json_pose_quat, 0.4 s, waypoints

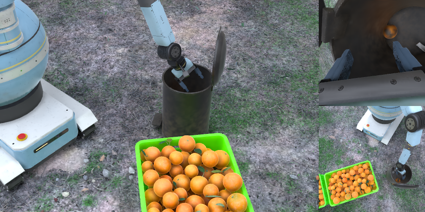R 685 599 325, 33 42 -85, -26 -82 -51, 84. Camera 1530 -606 1435, -50 57 -65, 75 66 0
{"arm": {"position": [0.685, 0.599, 0.325], "rotation": [0.244, -0.945, 0.174, -0.131], "gripper": 0.084}}

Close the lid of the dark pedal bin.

{"arm": {"position": [0.673, 0.584, 0.416], "rotation": [0.265, -0.935, 0.195, -0.129], "gripper": 0.081}}
